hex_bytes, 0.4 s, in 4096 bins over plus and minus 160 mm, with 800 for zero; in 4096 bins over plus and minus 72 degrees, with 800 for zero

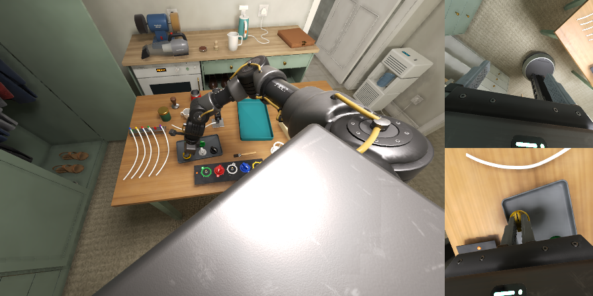R -183 701 417, -34 94 -5, -14 0 99, 11. L -598 335 -35, 0 100 0, 78 0 62, 110. Base. Head -38 57. Camera 747, 0 84 54, 100 0 0

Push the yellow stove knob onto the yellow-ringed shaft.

849800719800800800FFF800800800800800800000800800800800800
